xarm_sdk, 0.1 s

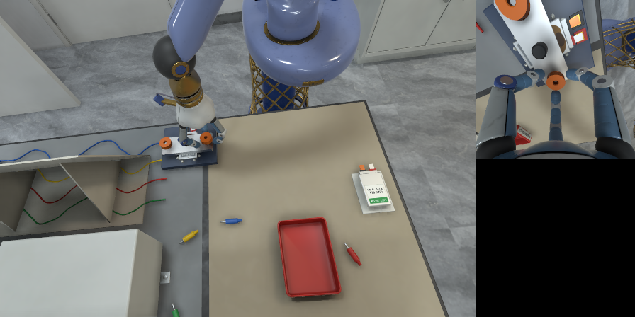R 378 -268 56, 0 0 -100, -58 82 0, 41, tips 0 -28 146, 24 14 146, -24 14 146. Base. Camera 773 -142 620, -49 -7 -87, 6 99 -12
arm.set_servo_cartesian([378.4, -267.8, 55.8, -179.8, 0.1, -144.8])
arm.set_gripper_position(243)
arm.move_thumb(0.0, -28.4, 146.3)
arm.move_index(24.4, 13.7, 146.5)
arm.move_middle(-24.5, 14.5, 146.4)
base.move(0.0, 0.0, 0.0)

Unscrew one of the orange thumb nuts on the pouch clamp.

arm.set_servo_cartesian([378.3, -267.8, 55.9, -179.9, 0.1, -144.5])
arm.set_gripper_position(227)
arm.move_thumb(0.0, -26.4, 146.3)
arm.move_index(22.4, 12.7, 146.5)
arm.move_middle(-22.5, 13.5, 146.4)
